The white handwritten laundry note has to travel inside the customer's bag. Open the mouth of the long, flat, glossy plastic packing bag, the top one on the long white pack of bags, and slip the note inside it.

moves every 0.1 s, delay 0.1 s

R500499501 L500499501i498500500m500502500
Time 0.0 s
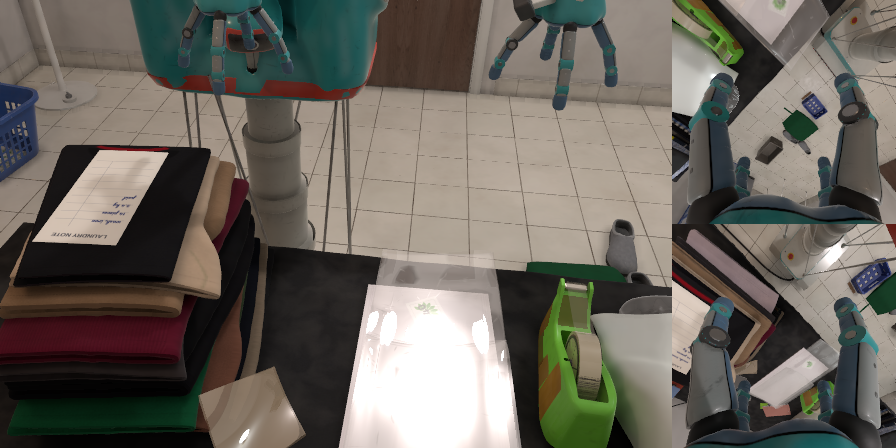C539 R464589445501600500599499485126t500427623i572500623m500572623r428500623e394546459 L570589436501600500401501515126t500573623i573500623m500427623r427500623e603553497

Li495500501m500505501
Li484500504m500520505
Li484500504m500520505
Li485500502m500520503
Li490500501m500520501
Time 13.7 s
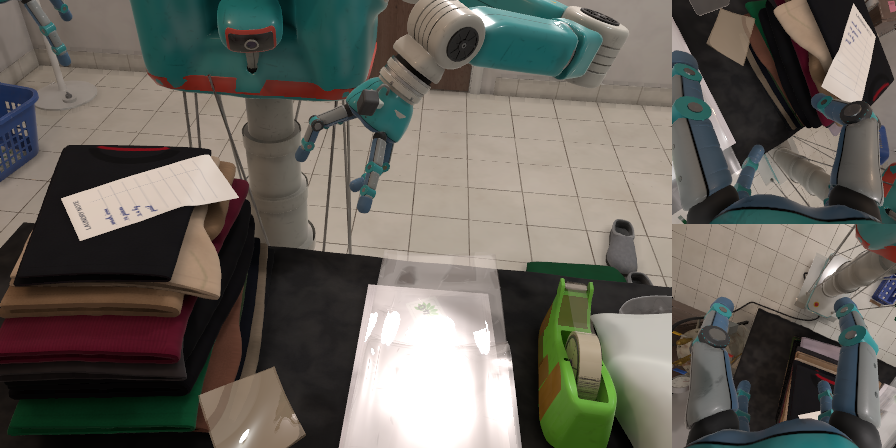C539 R390584455491597523585520452126t500427623i572500623m500573623r427500623e338541487 L496609411439577482426436478077t500547623i596500608m500456623r404500609e586590459

L453490514500516501500t500494500m500506500r499500500
L454491513500515500500t500498500m500494501
L459494510499510500500
L464498506500506500500i502500498
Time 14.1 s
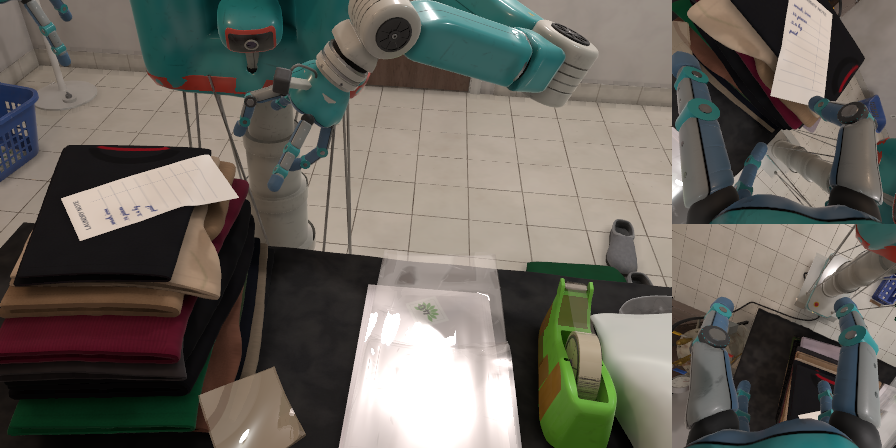C539 R390584455491597523585520452126t500427623i572500623m500573623r427500623e338541487 L476605417436577497423436496067t500543623i595500610m500462623r404500608e570591448

L468501504i502500498
L472503502
L483501501
L494500501
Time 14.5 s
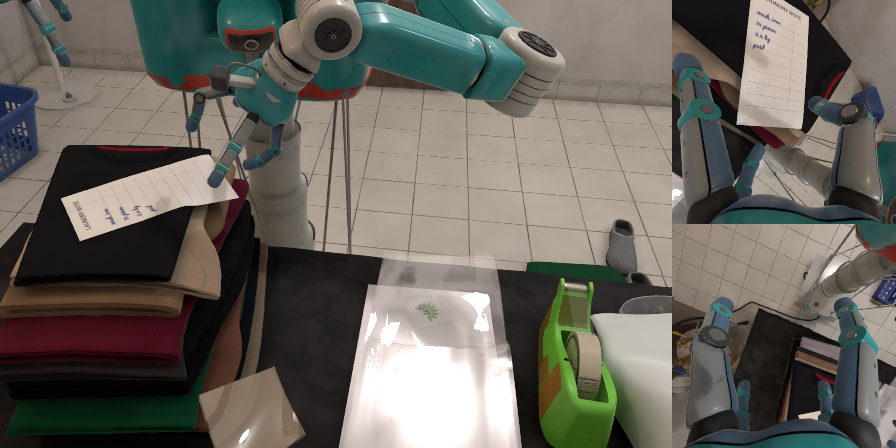C539 R390584455491597523585520452126t500427623i572500623m500573623r427500623e338541487 L462605418436577501423436500072t500543623i595500610m500458623r404500609e558591442

hold
hold
L502508499499500500500t500496500i502500498m500504500
L504517496499500501500t500495500m500505500
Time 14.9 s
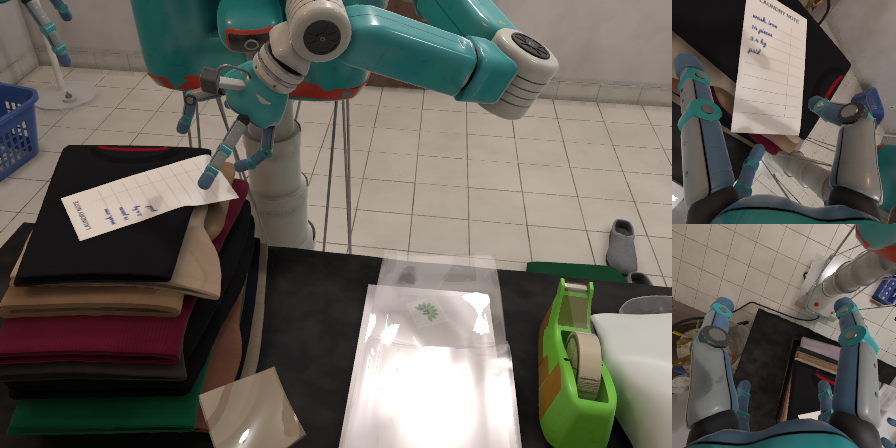C539 R390584455491597523585520452126t500427623i572500623m500573623r427500623e338541487 L460606418436577501423436500072t500543623i594500610m500458623r404500609e557591441

L503519497t500495500m500505500
L501516500t500495500m500505500
L498513501t500495500m500506500
L497510501t500495500m500506500
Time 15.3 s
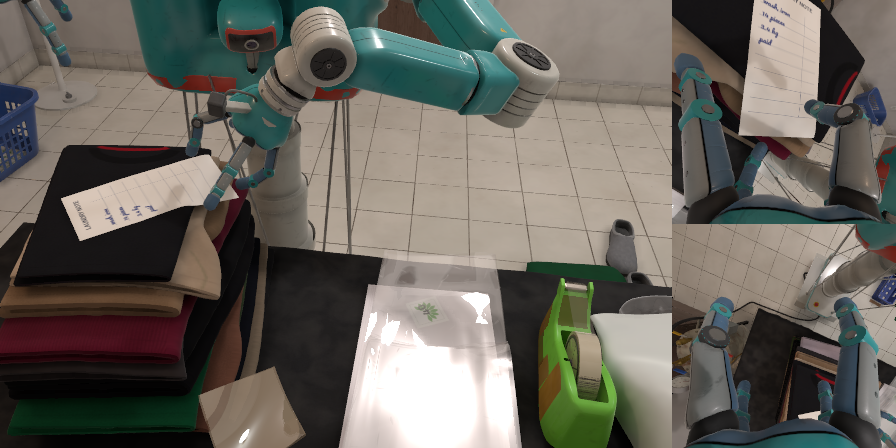C539 R390584455491597523585520452126t500427623i572500623m500573623r427500623e338541487 L461613417435576500424435500061t500537623i594500611m500463624r404500609e559596443

L496506501t500495500m500506500
L495503501t500495500m500506500
L495500501t500495500m500506500
L496498501t500495500m500506500
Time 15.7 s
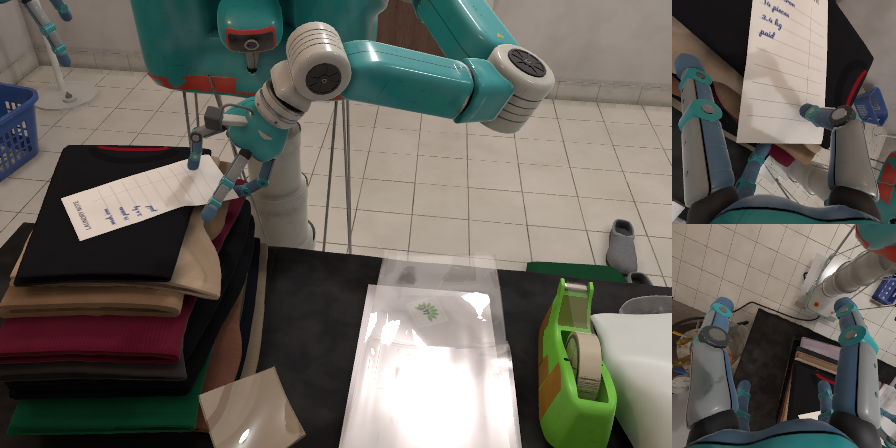C539 R390584455491597523585520452126t500427623i572500623m500573623r427500623e338541487 L460617417435576500424435500048t500531623i594500611m500470624r404500609e558598443

L498498501t500495500m500506500
Lt500495500m500506500
Lt500495500m500506500
Lt500495500m500506499
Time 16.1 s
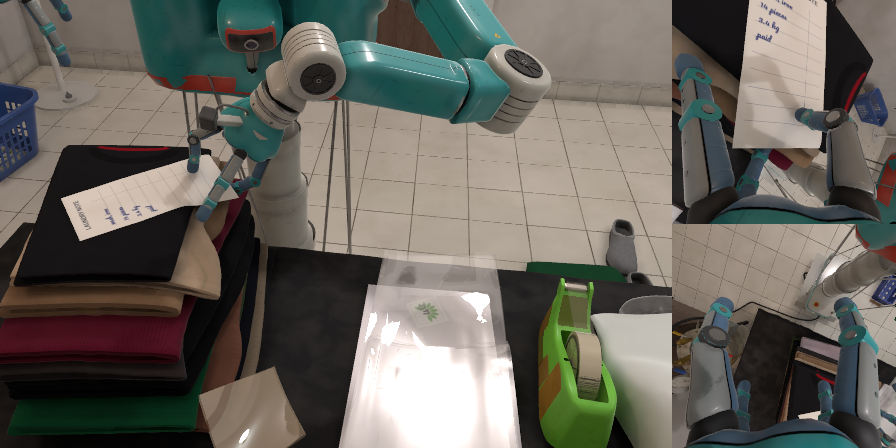C539 R390584455491597523585520452126t500427623i572500623m500573623r427500623e338541487 L458617417435576500424435500035t500524623i594500611m500476624r404500609e557598443

Lt500495500m500506499
Lt500495500m500506500
Lt500495500m500505500
Lt500495500m500505500
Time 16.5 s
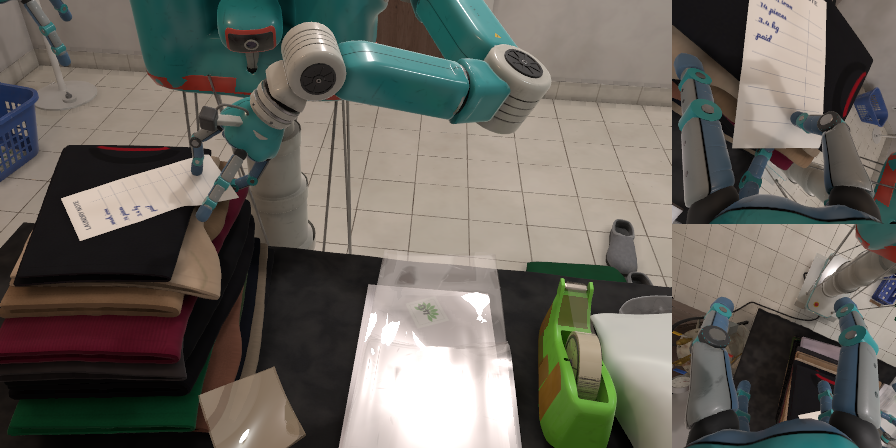C539 R390584455491597523585520452126t500427623i572500623m500573623r427500623e338541487 L458617417435576500424435500022t500518623i594500610m500483623r404500609e557598443

Lt500495500m500506500
L500498501t500495500m500505500
L500497501t500495500m500506500
L500496501t500495500m500506500
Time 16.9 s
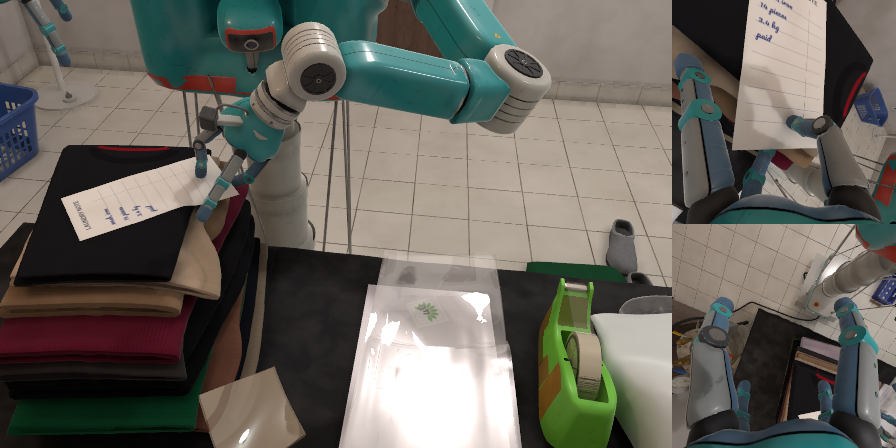C539 R390584455491597523585520452126t500427623i572500623m500573623r427500623e338541487 L458617417435576500424435500010t500512623i594500610m500489624r404500609e557598443

L500495501t500495500m500506500
L500495501t500495500m500507502
L500495501t500495500m500508501
L500494501t500494499m500508499
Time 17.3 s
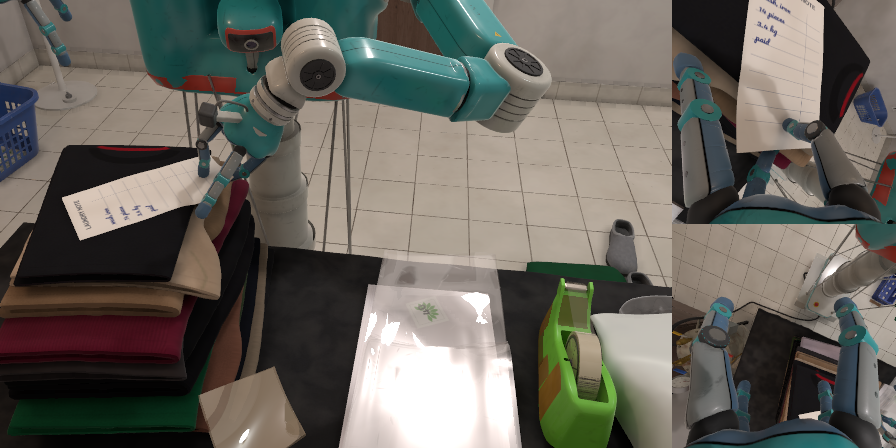C539 R390584455491597523585520452126t500427623i572500623m500573623r427500623e338541487 L458616417435576500424435500000t500507624i594500610m500494626r404500609e556597442

L501493501t500493499
L501493501t500494496m500511495
L500491501t500489493i499500500m500520490r504500503
L500488500t500485490i496500503m500527485r505500504
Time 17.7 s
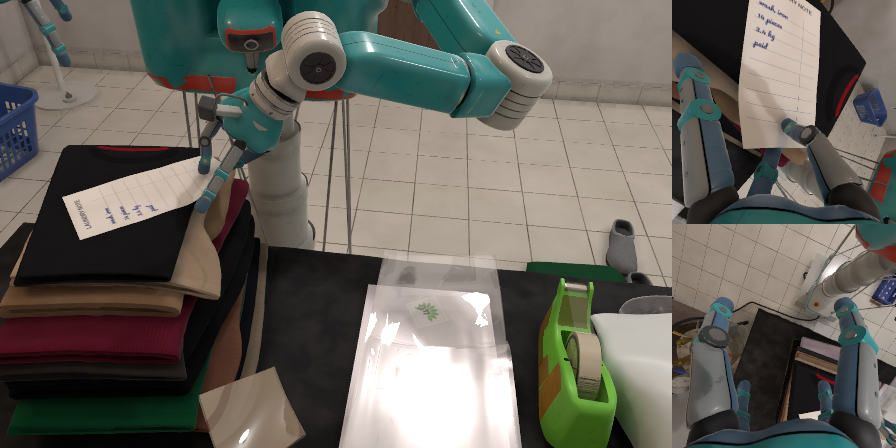C539 R390584455491597523585520452126t500427623i572500623m500573623r427500623e338541487 L459614417435576500424435500000t500505625i595500610m500494628r404500609e556596442

L501480498i494500504r505500504
L502472495i496500503r505500504
L503468493i498500502r505500504
L503467493r506500504
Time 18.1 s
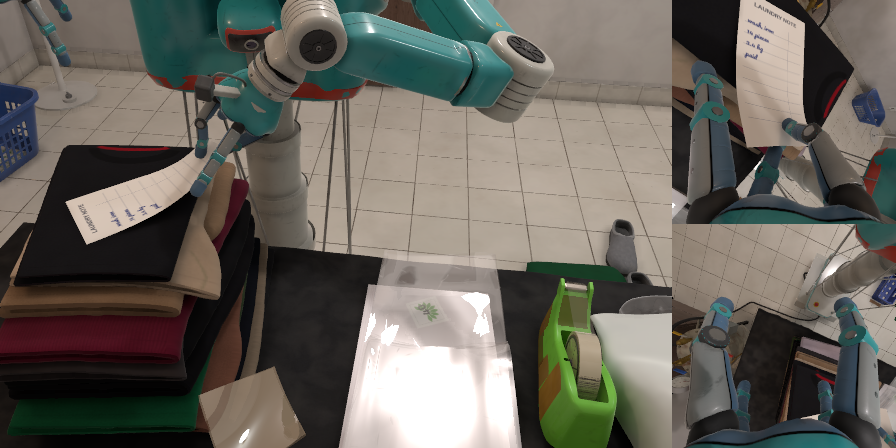C539 R390584455491597523585520452126t500427623i572500623m500573623r427500623e338541487 L459606416435576500424435500000t500506625i586500617m500496627r409500613e556591441

L502467493i499500500r506500504
L502469494r506500504
L501481496i498500501r506500503
L501492499i495500503r506500503
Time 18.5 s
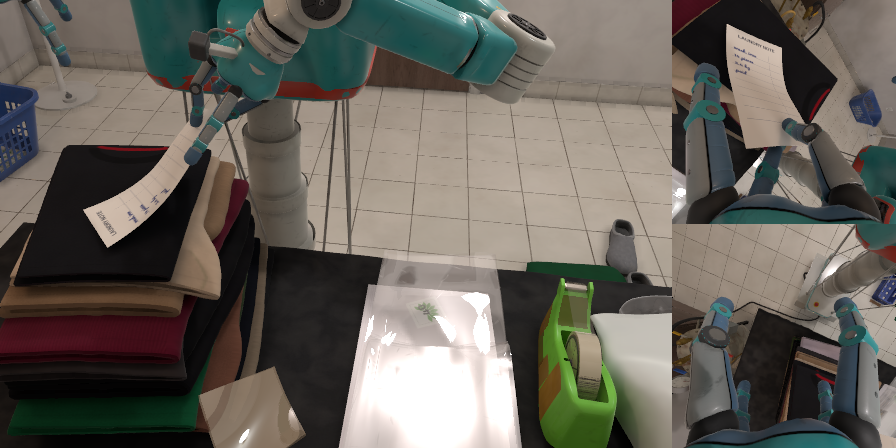C539 R390584455491597523585520452126t500427623i572500623m500573623r427500623e338541487 L460592412435576500424435500000t500506625i584500618m500496627r416500618e554583439

Lr505500503
Lr505500502
hold
hold
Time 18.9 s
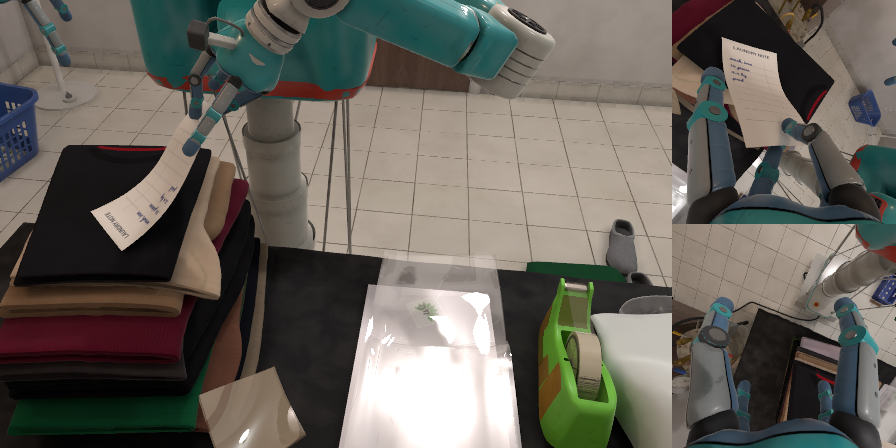C539 R390584455491597523585520452126t500427623i572500623m500573623r427500623e338541487 L460591412435576500424435500000t500506625i580500620m500496627r422500621e553582438

L523502506499498500500
L545504511500496500500
L556505514500495500500
L555504514500495500500
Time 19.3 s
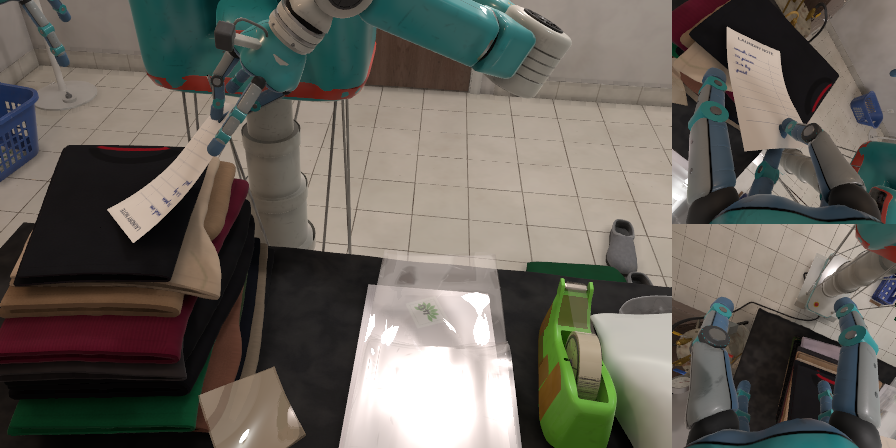C539 R389584455491597523585520452126t500427623i572500623m500573623r427500623e338541487 L469592414435576498424435498000t500506625i579500621m500496627r425500622e562584442

L554505513500495500500
L554505513500495500500
L554507513500495501500
L553509511500494502500
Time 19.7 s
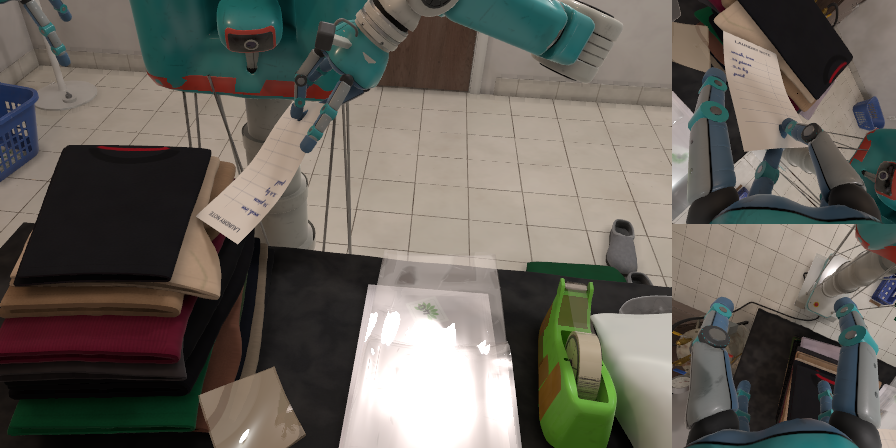C539 R390584455491597523585520452126t500427623i572500623m500573623r427500623e338541487 L493595420435576492424435492000t500506625i579500621m500496627r425500622e584585456

L548513508499493505500
L543516505498491508500
L539518503498490509500
L536518503498491508500
